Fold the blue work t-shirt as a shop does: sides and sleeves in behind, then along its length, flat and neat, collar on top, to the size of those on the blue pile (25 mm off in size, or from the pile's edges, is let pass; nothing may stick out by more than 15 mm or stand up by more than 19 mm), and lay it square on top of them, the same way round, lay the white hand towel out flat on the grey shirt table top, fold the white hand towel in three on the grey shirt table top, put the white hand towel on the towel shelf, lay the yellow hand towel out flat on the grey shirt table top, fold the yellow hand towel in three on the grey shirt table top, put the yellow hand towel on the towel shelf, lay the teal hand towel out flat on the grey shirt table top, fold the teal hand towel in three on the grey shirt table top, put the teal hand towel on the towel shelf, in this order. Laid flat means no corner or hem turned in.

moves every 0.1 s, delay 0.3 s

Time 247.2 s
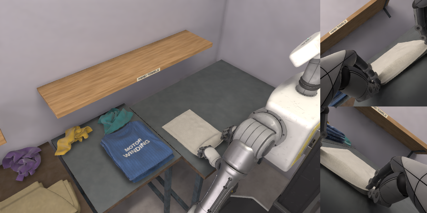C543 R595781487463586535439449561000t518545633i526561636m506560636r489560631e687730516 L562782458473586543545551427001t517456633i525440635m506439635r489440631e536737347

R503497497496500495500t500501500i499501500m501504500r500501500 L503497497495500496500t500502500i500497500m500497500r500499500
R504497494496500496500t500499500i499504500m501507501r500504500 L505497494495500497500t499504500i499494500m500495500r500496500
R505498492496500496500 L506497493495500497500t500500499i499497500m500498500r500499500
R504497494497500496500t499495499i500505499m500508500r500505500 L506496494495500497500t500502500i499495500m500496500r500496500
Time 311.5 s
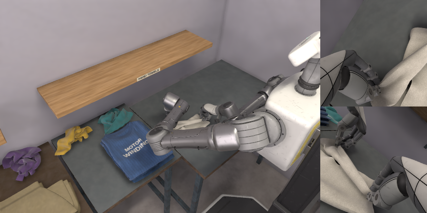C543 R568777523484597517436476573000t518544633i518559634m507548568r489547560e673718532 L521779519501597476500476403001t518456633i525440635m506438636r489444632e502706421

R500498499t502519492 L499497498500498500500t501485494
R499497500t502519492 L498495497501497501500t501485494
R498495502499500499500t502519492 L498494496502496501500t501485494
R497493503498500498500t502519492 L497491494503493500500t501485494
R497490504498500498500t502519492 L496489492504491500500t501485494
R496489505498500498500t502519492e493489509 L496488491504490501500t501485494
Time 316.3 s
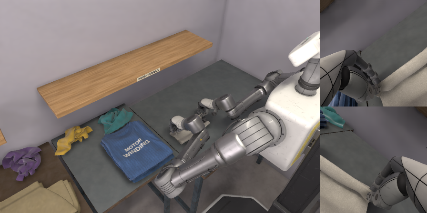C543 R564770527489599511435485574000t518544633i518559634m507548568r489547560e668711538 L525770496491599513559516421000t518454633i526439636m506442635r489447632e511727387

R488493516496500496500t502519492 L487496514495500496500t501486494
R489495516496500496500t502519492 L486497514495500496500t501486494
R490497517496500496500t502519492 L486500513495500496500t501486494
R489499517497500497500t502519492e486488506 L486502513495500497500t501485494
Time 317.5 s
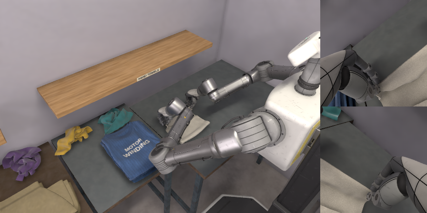C543 R550769544504600495434506575000t518544633i518559634m507548568r489547560e652701543 L511774513506600493559491420000t518454633i525439636m506442635r489447632e506718408

Rt501519492 L499500499t501485494
R502499501t501519492 Lt501485494
Rt501519492 Lt501485494
R503499500t501519492 L499499497t501485494
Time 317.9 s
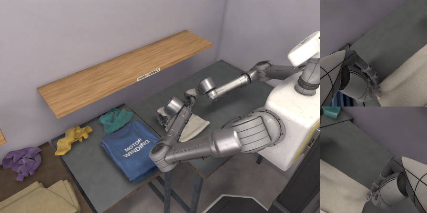C543 R549770545504600494434507575000t518544633i518559634m507548568r489547560e652701543 L511775514507599492559489420000t518454633i525439636m506442635r489447632e506718409

R504498499t501519492 L500498496500501501500t501485494
R506496497502500501500t501519492 L502496494501501502500t501485494i497513495
R508495494503500502500t501519492 L505495493502500502500t501485494
R511495491503501503500t501519492 L506494491503500502500t501485494
R513495489503501503500t501519492 L507494489503500503500t501485494
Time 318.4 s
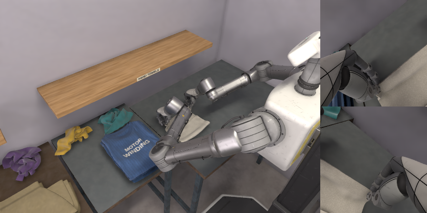C543 R549769544504600494434507575000t518544633i518559634m507548568r489547560e653701543 L511774513506600493559490420000t518454633i525439636m506442635r489447632e506718408

R514495488504500503500t502519492e512503499 L508495487503500503500t501485494
R515496486504500503500t501519492e512503499 L509496487503500503500t501485494
R515498486504500503500t501519492 L509498487504500503500t501485494
R514500487505500503500t501519492 L510499487504500504500t501485494
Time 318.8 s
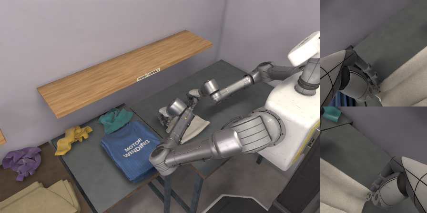C543 R553767540499600498434501575000t518544633i518559634m507548568r489547560e657703543 L513772510503600497560496420000t518454633i525439636m506442635r489447632e506720403

R515502487505500504500t502519492 L510500486504500504500t501485494
R516503486504501504500t502519492 L509501486505500504500t501485494
R516505485504500504500t502519492 L509502486505501505500t501485494
R515505485505500503500t501519492 L508502486505500505500t501485494e503506485
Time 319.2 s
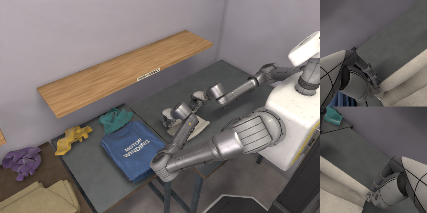C543 R557766535495600505434493575000t518544633i518559634m507548568r489547560e663706541 L517770506498600503560504420000t518454633i525439636m506442635r489447632e508723397

R514507487505500503500t501519492e510510494 L508503487504500504500t501485494
R513510487504501503500t501519492e509510493 L507505487504500503500t501485494
R512512489503501503500t501519492 L507508487504500503500t501485494
R511513490503500503500t501519492 L507511487503500503500t501485494m500506497
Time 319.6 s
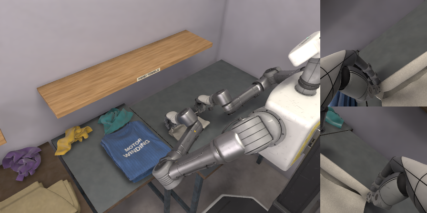C543 R563768529489599511435485574000t518544633i518559634m507548568r489547560e668711538 L521770502492599511559514421000t518454633i525439636m506442635r489447632e510726391

R510513492503500502500t501519492 L506511489503500503500t501485494
R509513494503500502500t501519492 L505510492503500503500t501485494
R506510496t501519492 L503507494t501485494
R505507498t501519492 L502505495t501486494
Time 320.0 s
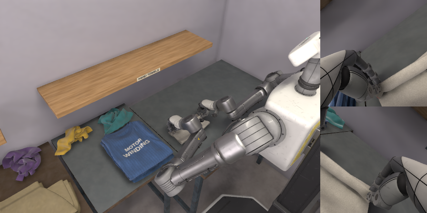C543 R566773525485598515435479573000t518544633i518559634m507548568r489547560e671716534 L524774497489598516558520421000t518454633i525439636m506442635r489447632e514729385

R503503500501500500500t501519492 L500503496500500501500t501486494
Rt501519492 Lt501485494
Rt501519492 Lt501485494
Rt501519492 Lt501486494
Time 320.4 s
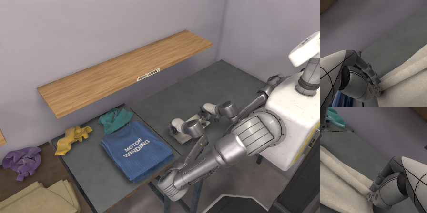C543 R567776523484597517436477573000t518544633i518559634m507548568r489547560e672718532 L526776496487597519558523422000t518454633i525439636m506442635r489447632e515731383

Rt501519492 Lt501486494
R503500500498501498500t501514494i502485494m500500502r500499502 L499500498497500498500t500489496i498511496m500504498r500498500
R504499499494501495500t500504498i501494498m499500504r500497506 L499500498493500495500t500497499i499506498m500501499r500496500
R504499499492500492500t498493501i499505501m499500507r500498507e494489509 L499500498491501494500t499507501i500498499m500495500r500489500
R503499500492500492500t499495501i499504501m500499509r500499506e492487511 L499499499490501494500t499506501i500501499m500498500r500494500
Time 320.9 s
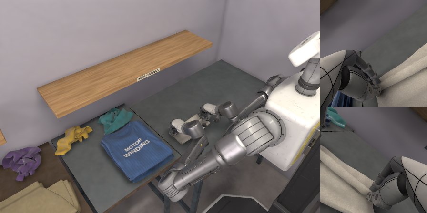C543 R567777523484597517436477573000t518544633i518559634m507549568r489547560e672718532 L526776495486597519558524422000t518454633i525439636m506442635r489446632e515731383

R502498500492500492500t499492501i499507501m500499507r500499506e492488510 L500499499490500493500t499508502i500497500m500494501r500494500
R501497499491500492500t500497500i500502500m500499504r500499504 L501498499490500492500t499504501i500498500m500497500r500498500
R501497498491500492500t499496500i499504500m500500502 L502499498490500493500t499505500i500495500m500495500r500495500
R501498498491500492500t500499500i500501500 L502498499490500493500t500500499i499500500m501500500r500499500
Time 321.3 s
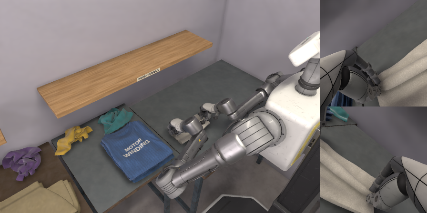C543 R569777522493600506434491575000t517539634i517563635m507547577r489544568e670714536 L526776495495600507559509420005t517460634i525438635m506439635r489438632e512728387

R501499499492500493500t499496500i499504500 L502499499492500494500t500503500i500497500m500497500r500497500
R500498499494500494500t500499500i500501500 L502498499494500495500t500501500i500499500m500499500r500499500
R502499498t499496500i499504500 L502500498496500497500t499505500i500495500m500495500r500495500e495495507
R503500496t499494500i500507500 L502501497t499507500i500493500m500493500r500493500
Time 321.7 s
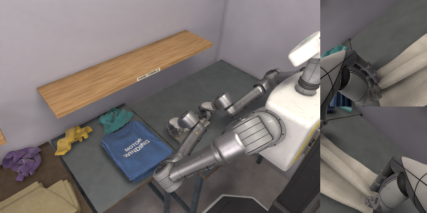C543 R570776521505600493434508575006t516535634i517567635m507547580r489543571e667710538 L526776494505600494560492420013t516464634i525435635m507435635r489434632e510725392

R504500495500500500500t499491500i500510500 L503501495t498510500i500491500m500490500r500490500
R504499494t499491500i500510500 L506500493t498510500i500490500m500490500r500490500
R504500494 L507499491t499507500i500492500m500493500
R504501495 L507499491i500494500
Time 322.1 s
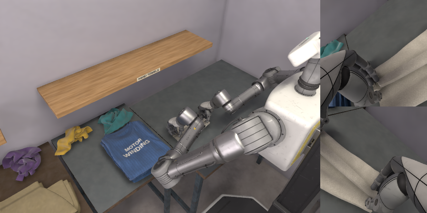C543 R570776521509599490435514575015t515529634i516573635m507547580r489543571e666710539 L527777493509599489559486421026t515470634i525428635m507428635r489427632e509725393

R505500495 L507499491i500498500
R505500495t500499500 L508499492
R505499494 L508499492i500501500
R505499494 L507500492
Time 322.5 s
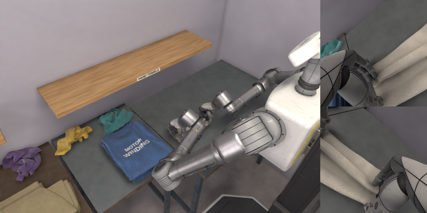C543 R572777519509599489435514575027t514522634i516581635m507547580r489543571e667711538 L530777490509599489559486420044t514479634i525418635m507420635r489419632e509726390

R506498493e501498501 L507499491
R506498493 L508498491i500502500
R505498493 L508497491
R504498494 L507497491
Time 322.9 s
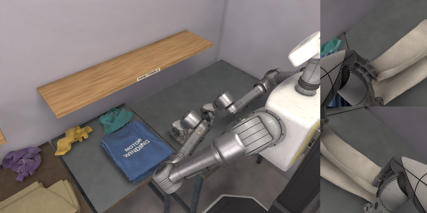C543 R574777517509599489435514575027t514521634i516581635m507547580r489543571e668711538 L532777487508599489559486420044t514479634i525418635m507420635r489419632e510727388

R504498494 L506498490
R505498495 L507499490
R505498495 L507499490
R505497495t500499500 L507498491t500501500i500499500m500499500r500499500
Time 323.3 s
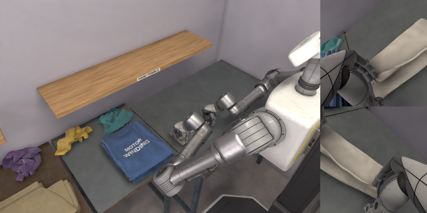C543 R575776514509599490435514575027t514521634i516581635m507547580r489543571e669711538 L535776483509599489559486421043t514479634i525420635m507420635r489419632e511727385

R506495494 L506495492
R507493493501500501500i500501500 L506492492501500501500e498498496
R506489492503500503500t500498500i500502500 L506489492504501503500t500502500i500498500m500498500r500498500
R505487492505500505500t500499500i500501500 L506486492506501504500t500501500i500499500m500499500r500499500
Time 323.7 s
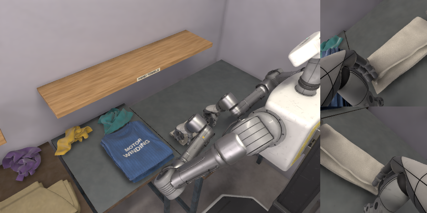C543 R577775512509599489435514575028t514521634i516581635m507547580r489543571e670712537 L538775479509599489559486420044t514479634i525420635m507419635r489419632e512728383

R503486494507499506500t500498500i500502500 L505487494507501505500t500502500i500497500m500498500r500497500
R501487496507499506500t500499500i500501500 L504488498507501506500t500501500i500499500m500499500r500499500
R498489499507499506500t500497500i500503500 L503490502507501506500t500503500i500497500m500498500r500498500
R496490500507500506500t500499500i500501500e499501500 L503491504507501505500t500501500i500499500m500499500r500499500
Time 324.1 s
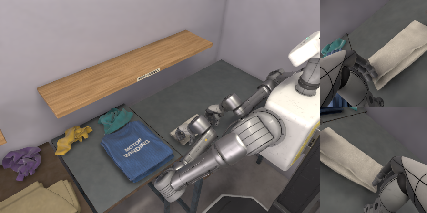C543 R579771510504600494434507575030t513519634i516582635m507547580r489543571e673713536 L540771477504600495559494419047t513481634i525418635m507418635r489417632e512728379

R494491502507500507500t500497500i500502500 L502492506508501505500t500503500i500498500m500498500r500498500
R492493504507499507500t500499500i500501500 L502493508508501505500t500501500i500499500m500499500r500499500
R493497505506499505500t500498500i500502500 L501496508506501505500t500502500i500498500m500498500r500498500
R494499505504500503500 L501498506504501504500
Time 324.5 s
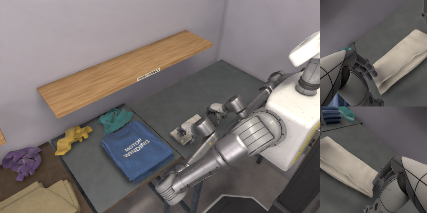C543 R578766510495600505434493575033t513517634i516585635m507547580r489543571e673713536 L541767478496600506558507418051t513483634i525416635m507416635r489415632e513729377

R496499503502500502500 L500499504503501502500
Le497498501
hold
hold
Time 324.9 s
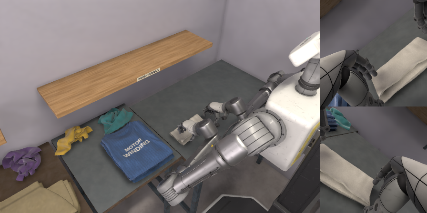C543 R574765512489599512434484573036t513515634i516586635m507547580r489543571e673714535 L540765482490599513556516419055t513485634i525414635m507414635r489413632e515730378

hold
Rt500498500i500503500m500500502
Rt498491501i502511502m499501518r500499510
Rt497483501i505517501m498521542r499508537
Rt497480499i507516500m499546547r498536555
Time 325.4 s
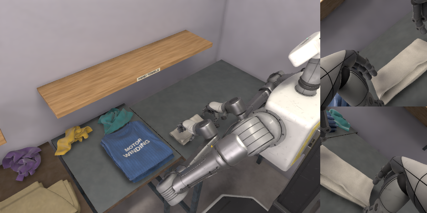C543 R574765513488599512434483573036t513515634i516587635m507547580r489543571e673714535 L540765482490599514555517419055t513485634i525414635m507413635r489413632e514730378

Rt498485498i506514498m501559531r500564544
Rm502542511r501558519
Rm501521501r501527502
Rr500512498
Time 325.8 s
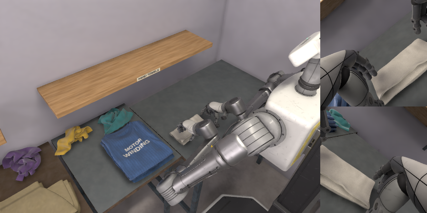C543 R574765513488599512434483573083t509495634i522607636m505581631r488565624e673714535 L540765482490599514555517419055t513485634i525414635m507413635r489413632e514730378

Rt500502501i501500500m500499500r500503499
R500501500t500503501m500499500 L500500499
R499503500t500508502i500498501m500498501r500495500 L500502500t500499500i500501500m500501500r500501500
R497508501501499501500t500501500i500499500m500498500r500498500 L499506501500499500500
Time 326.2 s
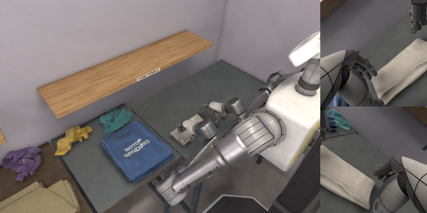C543 R574765513488599512434483573104t509490633i524612635m507612635r489611632e673714535 L540765482490599514555517419055t513485634i525414635m507413635r489413632e514730378

R494511501501498501500t500501500i500497500m500494500r500496500 L498510502t500498500
R493513501t501503499i500494500m500492500r500494500e495501499 L497513503501499501500t500497500i500501500r500502500
R493514501500498501500t501508500i500492500m500490500r500491500 L497514503t500493500i499504500m500502500r500503500
R493514501501498501500t502509500i500490500m500490500r500490500 L499514501t500499500i500502500r500502500
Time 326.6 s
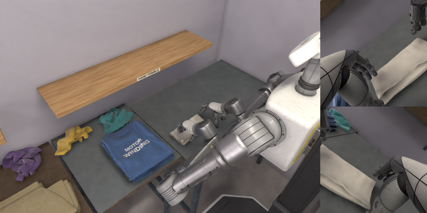C543 R573768513487598513433482572098t509495634i525609636m507609635r489608631e672715534 L540767482490599514556517419054t513484634i525414635m507414635r489414632e515730378

R495513500501498501500t502509500i500490500m500489500r500490500 L500513500501500501500t500496500i500503500m500502500r500501500
R498512500501498501500t502509500i500490500m500489500r500490500 L500513500501499501500t500502500i500501500
R500513500t502509500i500490500m500489500r500489500 L500514500501499500500m500501500e502502500
R501513500t502510500i500490500m500495500r500495500 L500514500i500499500
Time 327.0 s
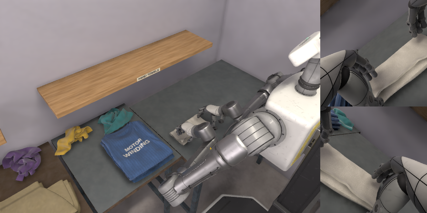C543 R570773514486598513431481570077t511504634i525597636m507596635r489597631e671716533 L539773484489598515556518419047t514480634i525417635m507416635r489416632e516732377

R501512499t501508500i500496500m500496500r500495500 L500514500
R501509499t500503500i500497500 L501511499
R501506499i500497500m500499500r500497500e498500500 L501507499t500499500i500501500m500501500r500501500
R500503500t500507499i500493499m500497499r500498500 L500503499501500501500t500497500r500505500
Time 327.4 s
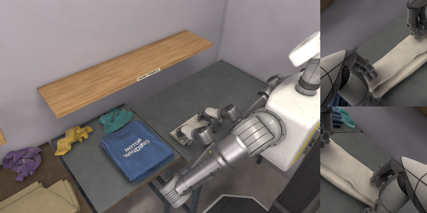C543 R570779514486598513431480569053t513516634i525584636m506585636r489586631e671718532 L538779484489598516557519420048t513481634i525417635m507417635r489416632e518733377

R499500500501500501500t500502500i500497500m500497500r500498500 L500501500t501492499i500504500m500502500r500506500
R499500501t501504500i500498500m500496500r500497500 L500501501502500501500t501485498i499507499m500504499
R499500501501500502500t500504500i500496500m500499500r500494500 L499501501502500501500t501482496i499510498m500506498r500503500
R499499501502500502500t500499500i500498500m500499500r500499500 L500500500502500501500t501484496i499511498m500507499r500504500
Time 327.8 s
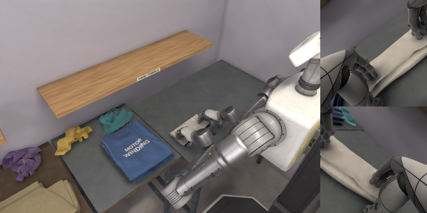C543 R569781514485598514431480569044t514521634i525579635m506582635r489582631e671719532 L538781484488598516557520420047t513481634i525418635m507418635r489419632e518733376

R499500501502500502500t500502500i500498500m500497500r500498500 L500499500502500502500t500486496i500510498m500507499r500504500
Rt500501500i500498500m500500501r500496500 L500499501t500490498i500508499m500506500r500504500
R500501501501500502500t501508499i500495499m500499500r500494500 L499499501502500501500t499494499i500506499m500505500r500504500
R499500501502500502500t501516497i499491498m500496499r500495500 L499499501502500501500t499497500m500505500r500505500
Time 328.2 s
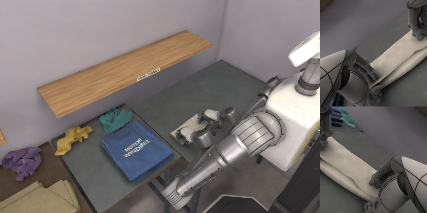C543 R569781515483597516431477569040t514522634i525577636m506579635r489579631e671719531 L538782485487597519557523421017t517460630i524429634m507424634r489425632e519734376

R499500500503500502500t502523494i499487497m500493498r500496500 L499500500502500502500t499499501i500503500r500505500
R500499499502500502500t501518495i499489497m500493498r500497500 L500500501503500502500t498500501i500502500r500504500
R500500500502500503500t500512497i499492498m500494499r500496500 L500500502503500502500t499499500i500503500m500503500r500503500
R500500501503500503500t499507498i499493498m500496499r500496500 L500500502503500502500t499498500m500503500r500503500
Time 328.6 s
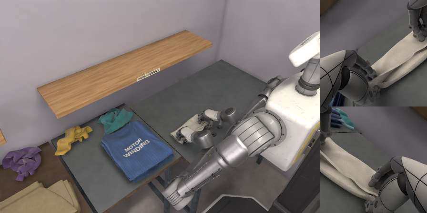C543 R568781515481597518432474568022t516534632i524569634m506576635r489572631e671720530 L538781485485597521556526421008t518456630i524434633m507430634r489430632e520734375

R499500501503500503500t499508498i499492498m500496500r500496500 L500500501503500503500t499497500i500503500
R500500500503500503500t500508497i499491497r500496500 L500500500504500503500t500492498i499506499m500504499r500502500
R500500500503500504500t500509497i499490498m500496500 L500500500504500503500t500491497i499507498m500505499r500502500
R500500501504500504500t500509497m500496499r500497500 L500500500505500503500t500488496i499508498m499506499r500503500e500500499
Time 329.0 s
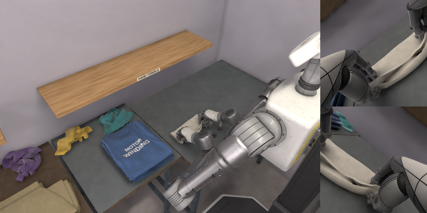C543 R568781516477595521433469567007t518544630i524565634m506569633r489568632e672721529 L537782486482595525555530422008t517458632i524435634m507432635r489435632e521735375

R500500501505500504500t500510497i499489497m500496499 L500500500505500504500t500488495i499509497e501500498
R500501501505500505500t500511496i499489496m500496499r500497499 L499499501506500504500t501486495i499510497m500505498
R501501500506500506500t500512496i499488496m500495499r500497499 L500500500507500504500t501486495m500505498r500501500
R501501499504500505500t500512496 L500500500505500504500t501487495r500501500
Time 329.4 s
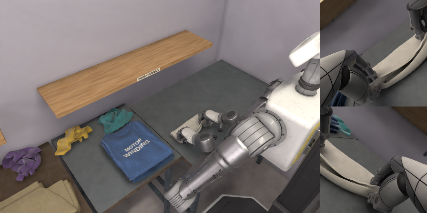C543 R567781516472593526434462565006t518544631i524564635m506567634r489565632e673723528 L537781487478593531554538425005t518456632i524436634m506435635r489438632e522735374

R501501500502500502500t500512496 Lt501488496r500502500
Rt500512496i499487496m500495498r500497500 Lt500489496i499509497
Rt500513496 Lt500489496
Rt500513495i499486495m500494498 Lt501486494i499511496m500506498
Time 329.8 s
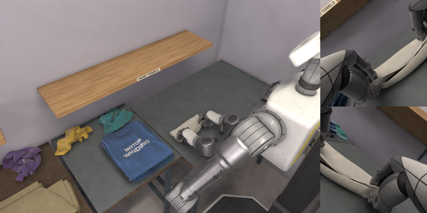C543 R567781516466589531437454563005t518545631i524564635m507566635r489563631e674724526 L536781487473589537551546428004t518456632i524437635m506435635r489439632e523736372

Rt501514495r500497499 L501499499t501485494
Rt501514495m499493498 Lt501485494
Rt501514495i498486495 Lt501485494m500507498
R501497499t501514494i498485495e498498503 L500497500t501485494i498512496
R501493500t501514494m500493497r500497500e498496505 L500492500t501485494r500501500
R500487501t501515494e499495506 L499486501t501484494
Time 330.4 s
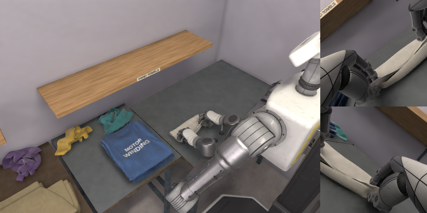C543 R567781517466589532437454563004t518545632i525564636m506566635r489561632e674724526 L537781487473589537551546428003t518455632i525437635m507436635r489440632e523736372

R498482502t501516494m500493497e499494506 L498482502t501484494m499507497
R498485501t501516494e499495505 L498486502t501483493r500501500
Rt501516494i497486495r500498499e499497502 Lt501483493i499513495
R501498499t501516494m500492497 Lt501483493
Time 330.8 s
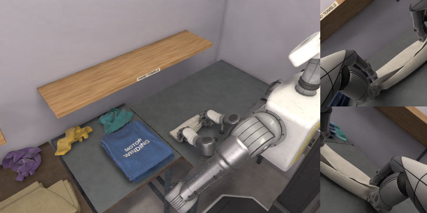C543 R567778517466589531437454563004t518544632i525562636m506565635r489559632e674722528 L536778488473589537551546428003t518456632i524437635m507436635r489441632e522735373

Rt501516493i497485494 Lt501483493
Rt501517493r500498500 Lt501483493
Rt501517493 Lt501483493
Rt501517493 Lt501483493
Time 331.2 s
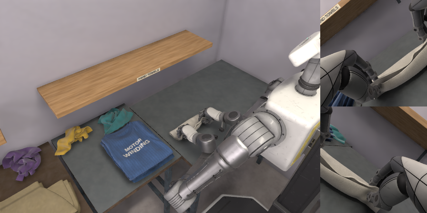C543 R566775517467589531437454563004t518544632i524563636m507565636r489558632e674722529 L536775488473589537551546428003t518456632i525437635m506436635r489442632e521735373

Rt501517493 Lt501483493
Rt501517493 Lt501483493
R500497500t501517493 L500497501t501483493
R499494501t501517493 L499494502t501483493
R497489503501501501500t501517493 L497489504501501500500t501483493
R496484504t501517493 L495485506t501483493
R495477505501501501500t501517493e494493507 L492478510502501501500t501483493e488493509
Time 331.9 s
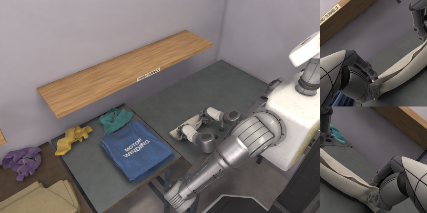C543 R566774518467589531437454563004t518544632i524563636m507565636r489557632e674721529 L535774489473589537551546428003t518456632i525437635m506436635r489442632e521735373

R494472507501502502500t501517493e493490509 L491472513502502501500t501483493e486491513
R493467509502502502500t501517493e493489510 L490468515502502502500t501483493e485490514
R493464510502502502500t501517493e494488510 L490465514502502502500t501483493e486489514
R494459510503501502500t501517493e494486511 L490463512503501502500t501483493e486489513
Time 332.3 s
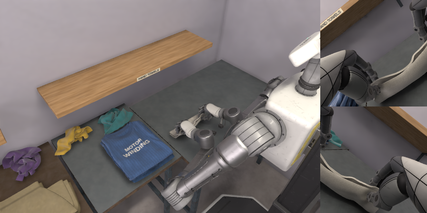C543 R564766520466588533439452563004t518544632i524563636m507565636r489557632e672719532 L532766493473588540550548428003t518456632i525437635m506436635r489442632e517732376

R494458510503500502500t501517493e495484512 L491461512503501502500t501483493e487489513
R493457510503500502500t501517493e494483513 L492459512503500502500t501483493e487489515
R493459511502500503500t501517493e494482513 L492457512503500502500t501484493e487488516
R494459511503500503500t501517493e494482513 L492457510503500502500t501484493e487487516
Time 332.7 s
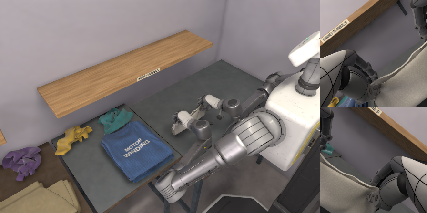C543 R561750525464586537441449562004t518544632i524563636m507565636r489557632e670713536 L528751499472586543547551428003t518455632i525437635m506436635r489442632e511728381

R494458510503500503500t501517493e494481512 L493456508503500502500t501484494e487487515
R494456508503500502500t501517493e493481512 L494456507503501502500t501484494e487486515
R494454507503499503500t501517493e492480512 L494455507503501503500t501484494e487485516
R493455507503499503500t501517493e492479511 L495456507503500503500t501484493e488485518
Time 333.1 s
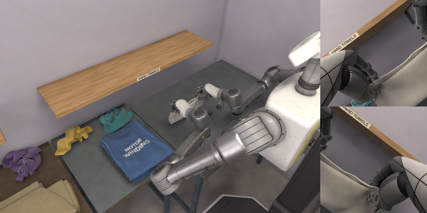C543 R558733530461583539443445560004t518544632i524563636m507565636r489557632e668706541 L524734503470583546546555430003t518455632i525437635m506436635r489442632e506722388

R493456508503500503500t501516493e491479511 L496456508503500502500t501484493e490484519
R493456508t501516493e490479510 L496457507503500502500t501484493e489483517
R494458507502500502500t501516493e491479509 L494457505503500502500t501484493e488482516
R494458506503500503500t501516493e491479509 L494457504503500502500t501484493e489481516
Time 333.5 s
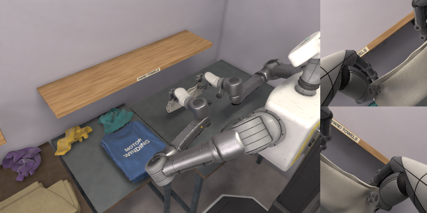C543 R555715533457580542444440558004t518544632i524563636m507565636r489557632e665697546 L522716507468580550543559432003t518455632i525437635m506436636r489442632e501716394

R494459506503500503500t501516493e491479508 L495456504503500502500t501484494m500508497e490481517
R495458504503500503500t501516493e490478508 L496456505503500502500t501484494e490480518
R495457504t501516494 L495455506503500502500t501484493e490478518
R496456505503500502500t501516494 L494455506503500502500t501483493e490476518
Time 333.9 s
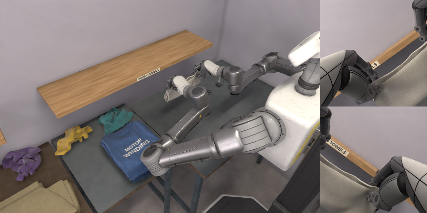C543 R552698536455577544446437556004t518544632i524563636m507565636r489557632e661689550 L519698510466578553542563435003t518455632i525437635m506436636r489442632e497709401

R495455506503500503500t501516494 L494455507503500502500t501483493e491475517
R496457507t501516493 L495456506503500502500t501483493e492476518
R496458507502500502500t501516493 L497458506503500502500t501484493e494477517
R498463505502500502500t501516493i498484494 L498463505502500502500t501484493
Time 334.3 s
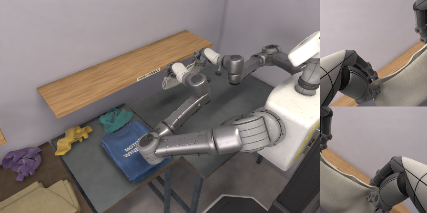C543 R549680539453574547448433554003t518544632i524563636m507565636r489557632e657678553 L517680513464575556540566437002t518455632i525437635m506436636r489442632e493699408

R499466504502500503500t501516494 L497467504502500502500t501484493
R499473503502500502500t501516494 L497473502502500501500t501484493
R498478502t501516494 L498478501502500501500t501484493
R498485500501500501500t501516493 L499485500t501484493
